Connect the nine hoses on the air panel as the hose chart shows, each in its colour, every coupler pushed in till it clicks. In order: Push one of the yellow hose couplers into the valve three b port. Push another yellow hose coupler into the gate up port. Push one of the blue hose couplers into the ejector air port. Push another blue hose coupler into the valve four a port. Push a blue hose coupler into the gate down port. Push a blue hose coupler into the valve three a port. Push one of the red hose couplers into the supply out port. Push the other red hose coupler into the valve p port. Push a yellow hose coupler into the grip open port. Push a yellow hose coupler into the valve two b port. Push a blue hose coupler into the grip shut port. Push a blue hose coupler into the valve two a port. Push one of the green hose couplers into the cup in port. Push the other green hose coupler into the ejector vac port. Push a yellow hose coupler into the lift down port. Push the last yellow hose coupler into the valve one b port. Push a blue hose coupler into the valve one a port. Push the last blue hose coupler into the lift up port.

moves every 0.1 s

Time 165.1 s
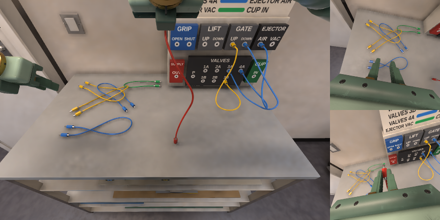C546 R500526343501557582600500499012e571510297 L418564331506582557599500489028e364530249 E500546

hold
hold
hold
R494499513
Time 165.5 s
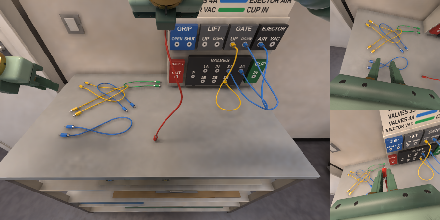C546 R500526343500557582600500499012e571511297 L418564331506582557599500489028e364530249 E500546

R487499527
R482500535
R481500537
R483499534
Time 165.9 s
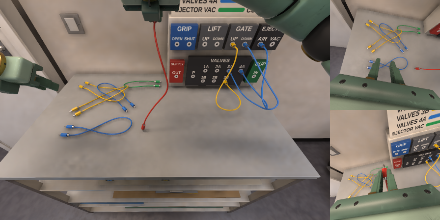C546 R492526359501558581600500499012e561516300 L418564331506582557599500489028e365530249 E500546

R485499531
R487499526
R488499522
R491498517
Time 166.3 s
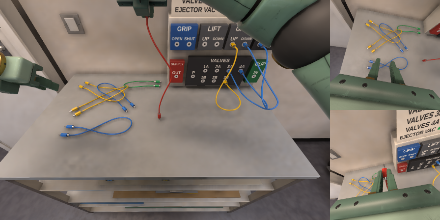C546 R487526370501558582600500499012e551519300 L418564331506582557599500489028e365530249 E500546

R494499512
R497501506
R499503501
R500505499
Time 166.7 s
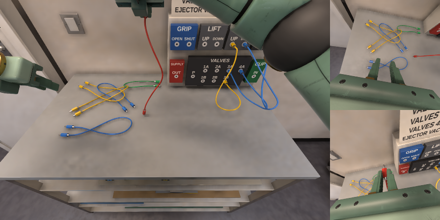C546 R486527373500557582600500499012e548520300 L418564331506582557599500489028e365530249 E500546

R500505499
R500505500
R500505499
R500504499
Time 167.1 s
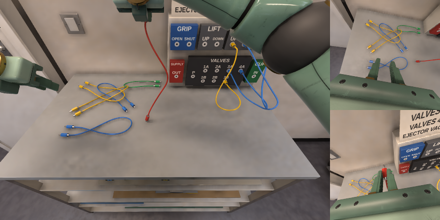C546 R486530373500557582600500499012e549521301 L418564331506582557599500489028e365530249 E500546

R501504499
R501504499
R500504500
R500504500
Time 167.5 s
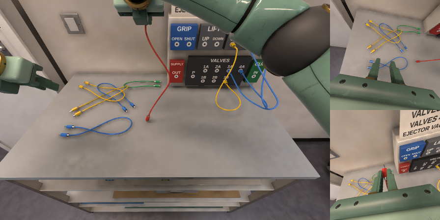C546 R486532373501557582600500499012e549522301 L418564331506582557599500489028e365530249 E500546

R500504499
R501504499
R501504499
hold
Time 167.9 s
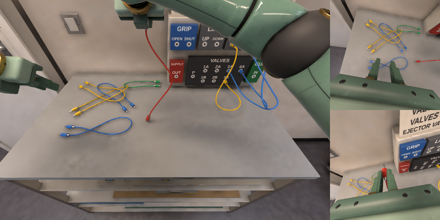C546 R486534373500557582600500499012e550524301 L418564331506582557599500489028e364530249 E500546

hold
hold
R502510485499501500500
R504522470498501500500
